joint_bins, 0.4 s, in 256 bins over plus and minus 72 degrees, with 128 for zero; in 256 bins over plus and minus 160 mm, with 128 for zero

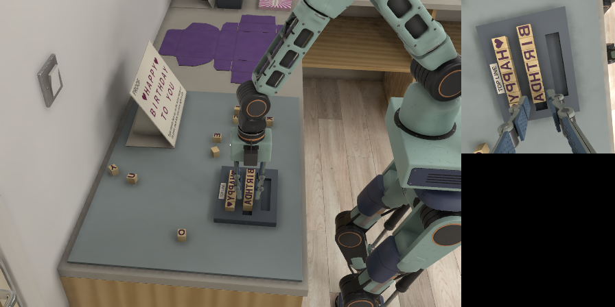R joints -18 37 -1 113 1 30 103, 461 134 879, 0 0 -100, -100 -5 0, 32. Torso joints 400. Base. Camera 437 1048 1793, 6 -75 -65, -100 -8 1

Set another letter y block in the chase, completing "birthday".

160 121 141 134 114 130 67 60 128 128 128 128
